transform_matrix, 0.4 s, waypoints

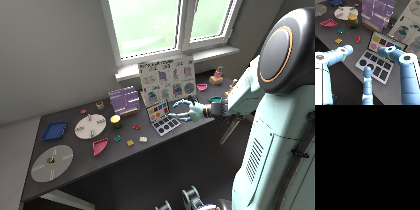R 400 -79 190, 67 56 -49, 41 -83 -39, 53, tips 0 -41 147, 27 16 147, -27 16 147. Base. Camera 54 176 669, 64 -29 -71, -41 -91 0
matrix: 0.623 0.411 0.666 0.400 -0.055 -0.826 0.561 -0.079 0.780 -0.387 -0.492 0.190; gripper: 0.053; thumb: 0.000 -0.041 0.147; index: 0.027 0.016 0.147; middle: -0.027 0.016 0.147
base: 0.000 0.000 0.000

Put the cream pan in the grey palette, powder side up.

matrix: 0.744 0.314 0.590 0.405 -0.128 -0.799 0.587 -0.051 0.655 -0.513 -0.555 0.167; gripper: 0.029; thumb: 0.000 -0.028 0.145; index: 0.014 0.008 0.143; middle: -0.014 0.008 0.143
